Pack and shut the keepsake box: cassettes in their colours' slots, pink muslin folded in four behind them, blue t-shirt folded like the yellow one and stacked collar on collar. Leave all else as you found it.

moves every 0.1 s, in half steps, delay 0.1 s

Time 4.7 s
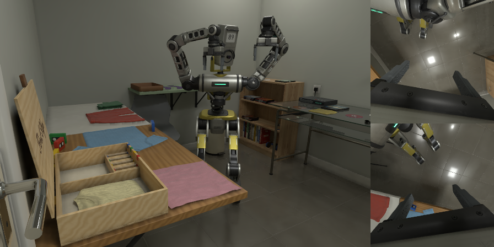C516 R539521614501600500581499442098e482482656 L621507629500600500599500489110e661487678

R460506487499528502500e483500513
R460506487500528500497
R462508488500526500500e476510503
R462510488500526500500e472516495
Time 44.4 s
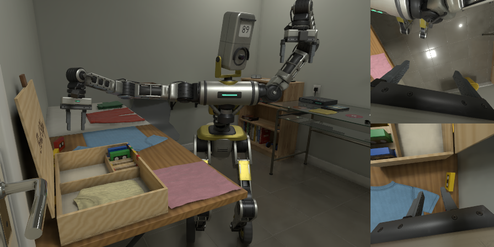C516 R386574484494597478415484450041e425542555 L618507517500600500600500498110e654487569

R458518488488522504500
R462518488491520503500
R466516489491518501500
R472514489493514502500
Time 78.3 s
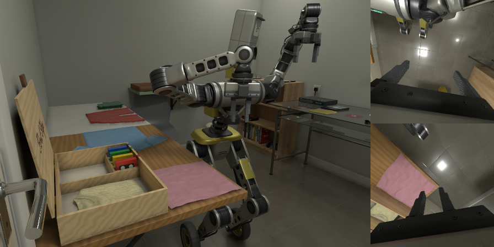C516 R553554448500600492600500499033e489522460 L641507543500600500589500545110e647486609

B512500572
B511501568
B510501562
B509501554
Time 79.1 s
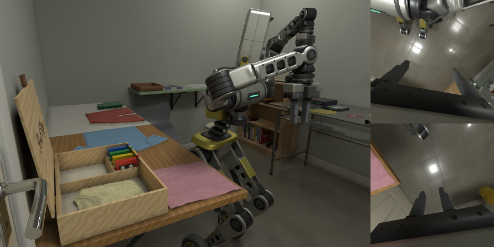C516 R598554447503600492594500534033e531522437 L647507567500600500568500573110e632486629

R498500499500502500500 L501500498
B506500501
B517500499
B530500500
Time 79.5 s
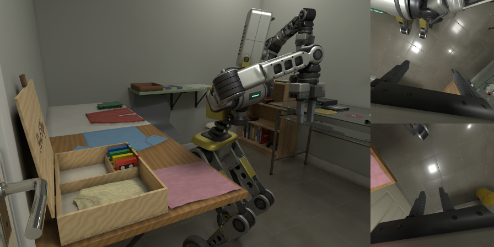C516 R603554446503600492594500535033e535522434 L649507566500600500566500575110e633486627

B541500500
L501500498 B549500501
B556500501
B561500501
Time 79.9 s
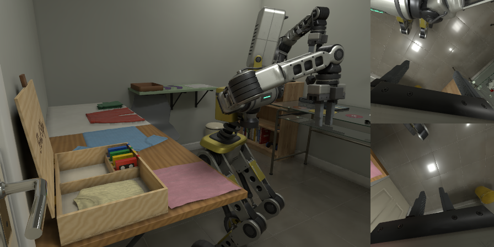C516 R619554432503600492594500535033e551522420 L665507552500600500566500575110e649486613

B563500500
B562500500
B559500501
B555500501
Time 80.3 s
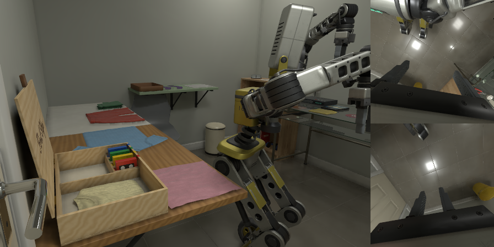C516 R640554413503600492594500535033e572522402 L686507534500600500566500575110e669486595

B548500500
B539500500
B528500500
B516500500
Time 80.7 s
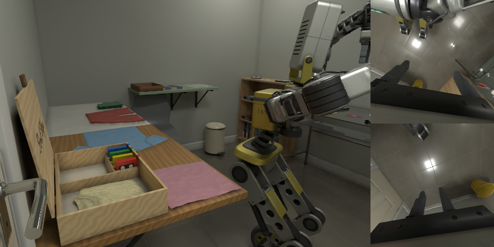C516 R653554402502600492593500536033e585522390 L699507523500600500566500575110e683486583

hold
B500500497
B500500491
B501500486
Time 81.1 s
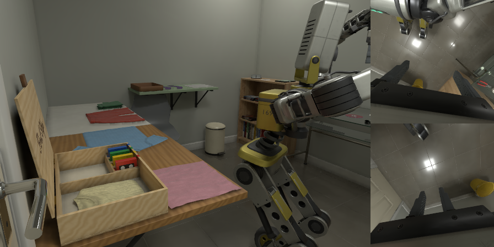C516 R653554400503600492594500534033e585522389 L701507520500600500567500574110e685486581

B502500481
B502500475
R498500499 B502500470
B503500465
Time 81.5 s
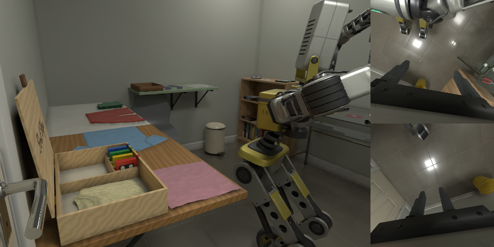C516 R647554398502600492596500529033e576522391 L702507514500600500571500570110e690486576

B503500460
L501500498 B503500455
B503500451
B504500447
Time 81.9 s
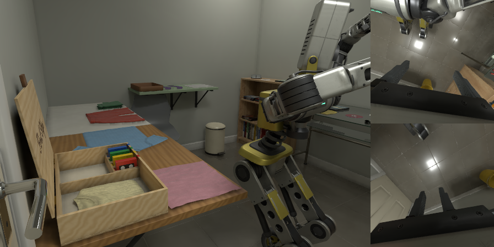C516 R633554394501600492599500516033e562522397 L702507502500600500580500560110e700486564

B504500443
R498500499 B504500439
B504499435
B505499432
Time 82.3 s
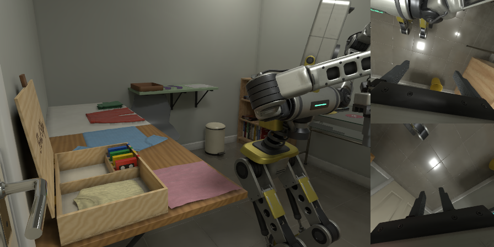C516 R612554391500600492600500498033e542522408 L701507486500600500589500545110e710486546

B505500429
B505500426
L500500500 B505500424
B505500422
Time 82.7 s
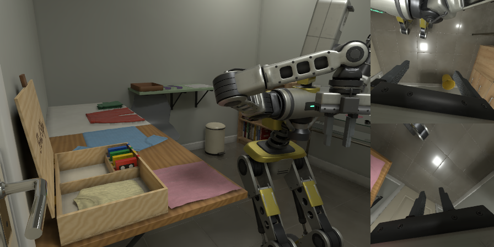C516 R588554394498600492597500476033e523522425 L695507466500600500597500524110e717486522

B506499420
B506499418
B506500417
B505500417
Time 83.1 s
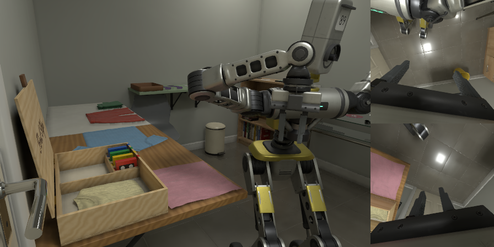C516 R561554402496600493588500452033e506522450 L683507445500600500600500499110e718486494

B505499416
B506499416
B506500416
B506500417
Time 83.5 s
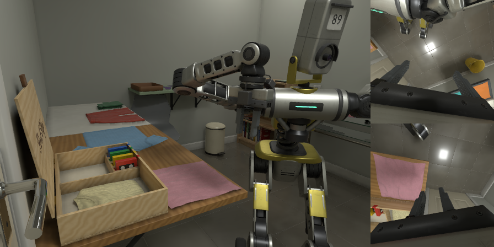C516 R537554418494600494573500431033e496522478 L665507428500600500596500473110e712486466

B505500418
B505499419
B506499420
B506500422
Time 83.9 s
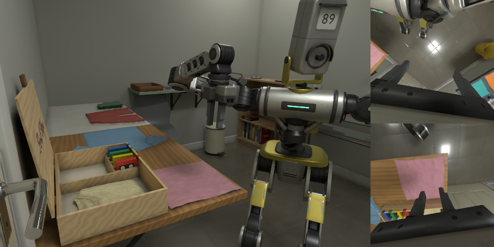C516 R518554439493600496553500415033e494522507 L645507417500600500586500449110e700486442

B505500425
B504500428
B505500431
B505500433
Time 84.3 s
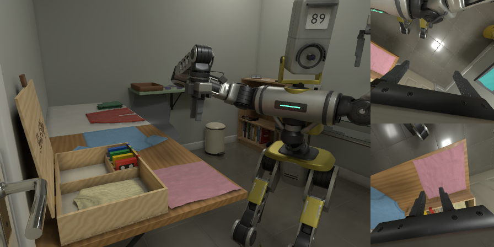C516 R505554465492600498529500404033e498522533 L622507410500600500571500429110e684486423

B504499437
B504499441
B504500445
B504500448
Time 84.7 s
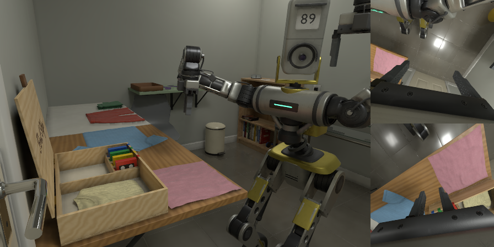C516 R500554485492600499511500401033e505522553 L604507410500600500556500417110e668486410

R501500498 B503500453
B502500458
B502500463
B503500467
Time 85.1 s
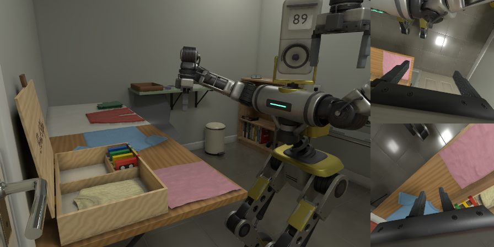C516 R499554499492600500498500400033e513522567 L592507411500600500545500410110e655486403

B502500472
B501500478
L503500499 B501500483
R501500498 L503500499 B501500488
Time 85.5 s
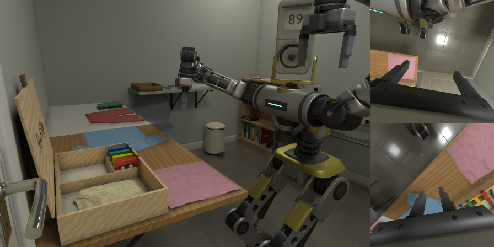C516 R499554508492600501490500400033e518522574 L586507412500600500538500407110e648486400

B501500494
hold
hold
hold
L501500498
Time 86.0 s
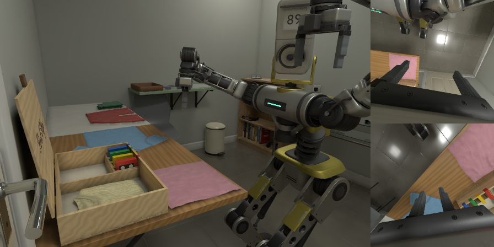C516 R499554508492600501489500401033e519522574 L585507412500600500537500407110e647486400

L500500494501496503500
L500502487504492506500
L501504479506490508500
L501504471507486511500
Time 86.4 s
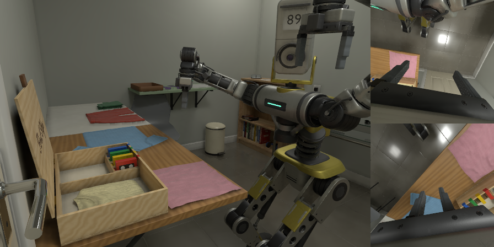C516 R498554508492600501489500401033e519522574 L585507410496600502542504409110e649488398

L500506466508482513500
L500510460512480514500
L499514453516478516500
L496518448517474518500
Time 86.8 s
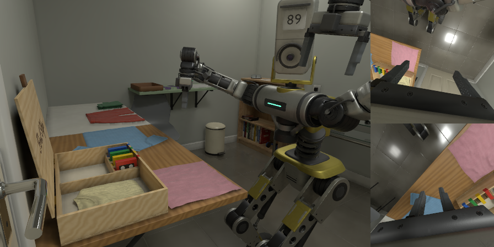C516 R498554508492600501489500401033e519522574 L585510399482598512555520419110e653496391

L495522446520472517500
L493528445522472518500
L485536443523472518500
L478542444526472517500
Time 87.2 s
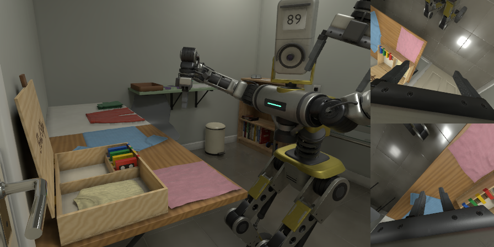C516 R499554508492600501489500401033e519522574 L583516389467592522566539435110e657510382

L471548448529472514500
L462552454530474512500
L451556463530476510500
L439560474532480511500
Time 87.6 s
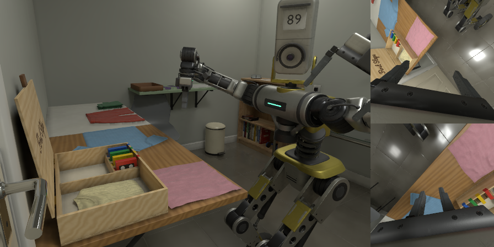C516 R499554508492600501489500401033e519522574 L574527378453582534572558461110e655527373

L428562487533484509500e457586463
L418560500532486504500e442582466
Re500500500 L408556518529488501500e432576471
L400550537527494500500e423568477
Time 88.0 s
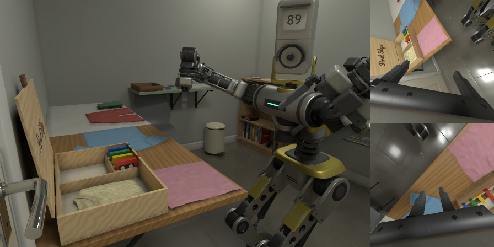C516 R499554508492600501489500401033e519522574 L554542380445568549572568487110e643546365

L396540554525498500500e413558484
L395534571523500499500e404552492
L395526588520502498500e399540499
L401518604513506498500e395524506
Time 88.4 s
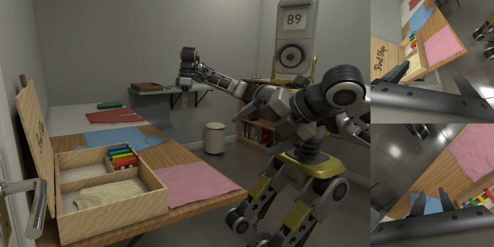C516 R499554508492600501489500401033e519522574 L533548394447560559573568497110e621557363

L409512616507510498500e393516513
L418512622501512496500e394504520
L428518622492516498500e396490527
L442526607479522499500e403476531
